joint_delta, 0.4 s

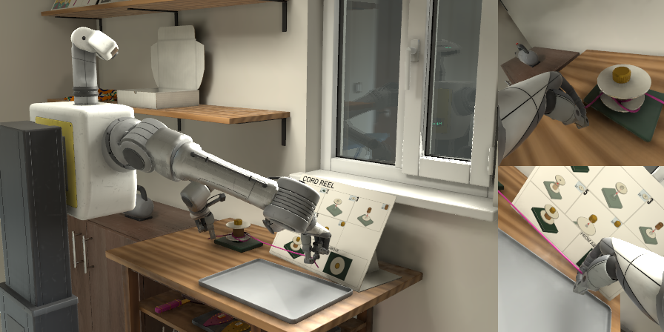R joints 32 70 -61 117 26 -51 67, 590 -339 64, 0 0 -100, 100 9 0, 0, tips 19 45 122, 20 55 123, 7 48 67, -11 47 60. L joints 68 36 -87 102 -143 96 -28, 577 119 37, 26 -14 -95, -50 -87 -1, 0, tips 19 -45 123, 20 -56 124, 7 -49 68, -11 -47 60. Torso joints 803. Base. Camera -669 -1404 673, 67 72 -19, 73 -68 -1

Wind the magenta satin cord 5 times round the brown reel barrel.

R499499500499499501500500t502515494i503487493m500500500r500500500 L520602454534469330373500t502485493i503514492m500500500r500501500 T501 B500500500
